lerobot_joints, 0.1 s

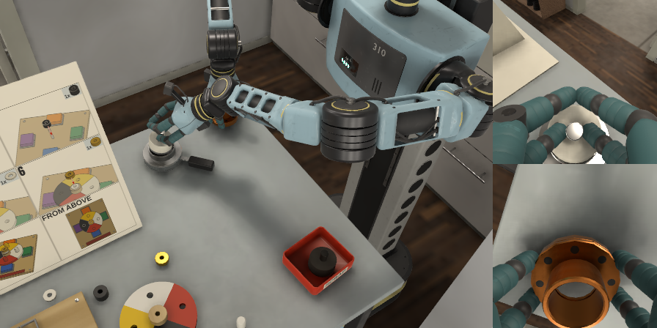R joints 98 72 -111 135 -98 78 -144, 342 -237 26, 0 0 -100, 89 46 0, 59, tips 19 -37 131, 19 38 131, -19 39 131, -19 -37 131. L joints 101 -3 -114 84 -131 36 -14, 538 -202 105, 58 -54 -62, -69 -73 0, 0, tips 19 7 130, 19 -6 130, -19 -14 131, -19 14 131. Torso joints 700. Camera 796 586 945, -35 -54 -77, -85 52 2
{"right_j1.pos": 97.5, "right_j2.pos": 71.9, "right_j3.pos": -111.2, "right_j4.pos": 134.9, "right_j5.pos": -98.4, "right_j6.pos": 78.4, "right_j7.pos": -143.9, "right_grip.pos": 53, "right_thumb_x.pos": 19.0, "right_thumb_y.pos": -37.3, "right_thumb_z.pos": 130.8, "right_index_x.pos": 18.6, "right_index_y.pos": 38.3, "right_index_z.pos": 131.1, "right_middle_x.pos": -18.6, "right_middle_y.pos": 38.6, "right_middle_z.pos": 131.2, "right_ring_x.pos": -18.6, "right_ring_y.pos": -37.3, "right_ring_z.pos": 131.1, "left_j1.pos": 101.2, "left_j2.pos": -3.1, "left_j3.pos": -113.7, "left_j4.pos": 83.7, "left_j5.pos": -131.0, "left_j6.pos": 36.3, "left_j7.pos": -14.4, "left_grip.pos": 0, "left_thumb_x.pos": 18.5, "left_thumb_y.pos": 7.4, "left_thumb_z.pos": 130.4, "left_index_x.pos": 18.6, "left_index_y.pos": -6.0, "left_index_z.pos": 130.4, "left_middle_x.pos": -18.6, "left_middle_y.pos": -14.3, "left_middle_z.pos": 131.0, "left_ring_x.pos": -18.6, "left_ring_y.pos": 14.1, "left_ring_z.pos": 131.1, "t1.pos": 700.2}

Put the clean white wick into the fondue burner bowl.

{"right_j1.pos": 97.6, "right_j2.pos": 71.9, "right_j3.pos": -111.1, "right_j4.pos": 134.9, "right_j5.pos": -98.4, "right_j6.pos": 78.5, "right_j7.pos": -143.9, "right_grip.pos": 40, "right_thumb_x.pos": 18.5, "right_thumb_y.pos": -8.2, "right_thumb_z.pos": 124.6, "right_index_x.pos": 19.6, "right_index_y.pos": -7.6, "right_index_z.pos": 113.2, "right_middle_x.pos": -17.6, "right_middle_y.pos": -8.4, "right_middle_z.pos": 113.2, "right_ring_x.pos": -18.6, "right_ring_y.pos": 7.7, "right_ring_z.pos": 113.2, "left_j1.pos": 100.8, "left_j2.pos": -2.7, "left_j3.pos": -113.9, "left_j4.pos": 84.3, "left_j5.pos": -131.8, "left_j6.pos": 36.4, "left_j7.pos": -13.8, "left_grip.pos": 0, "left_thumb_x.pos": 18.5, "left_thumb_y.pos": 6.4, "left_thumb_z.pos": 128.9, "left_index_x.pos": 18.6, "left_index_y.pos": -3.4, "left_index_z.pos": 129.2, "left_middle_x.pos": -18.6, "left_middle_y.pos": -8.6, "left_middle_z.pos": 128.9, "left_ring_x.pos": -18.6, "left_ring_y.pos": 8.3, "left_ring_z.pos": 129.0, "t1.pos": 700.3}
